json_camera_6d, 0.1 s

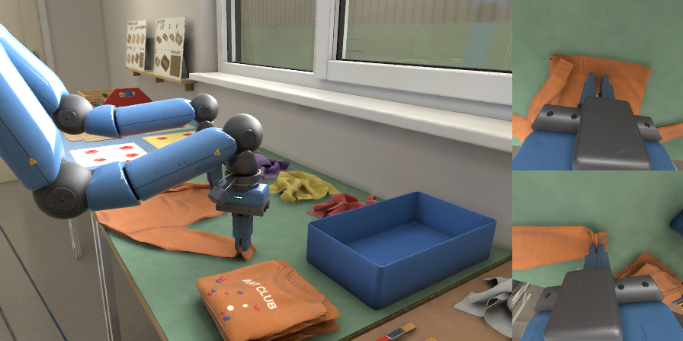R -27 145 820, -1 95 31, 95 10 -28, 4. L -109 47 1125, 11 92 39, 53 28 -80, 12. Base. Camera 1209, 0 -95 -32
{"right": {"position": [-0.027, 0.145, 0.820], "rotation": [0.299, -0.295, 0.908, 0.954, 0.100, -0.281], "gripper": 0.004}, "left": {"position": [-0.109, 0.047, 1.125], "rotation": [0.839, -0.292, 0.460, 0.534, 0.276, -0.799], "gripper": 0.012}, "base": [0.000, 0.000, 0.000]}

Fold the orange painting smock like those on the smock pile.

{"right": {"position": [-0.027, 0.145, 0.820], "rotation": [0.300, -0.295, 0.907, 0.954, 0.100, -0.283], "gripper": 0.001}, "left": {"position": [-0.100, 0.043, 1.109], "rotation": [0.829, -0.339, 0.445, 0.534, 0.240, -0.811], "gripper": 0.017}, "base": [0.000, 0.000, 0.000]}
